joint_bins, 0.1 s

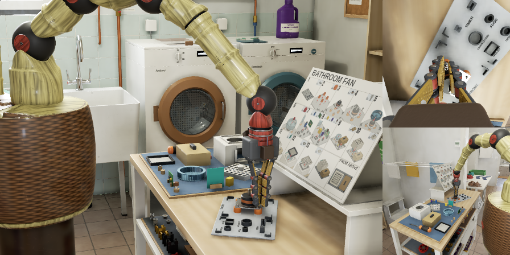R joints 58 51 28 59 0 42 48, 410 -609 54, 0 -1 -100, -96 27 -1, 8. Torso joints 396. Base. Camera -640 -1631 616, 60 76 -24, 78 -62 0

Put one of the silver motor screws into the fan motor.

128 129 128 127 128 128 128 13 128 128 128 128
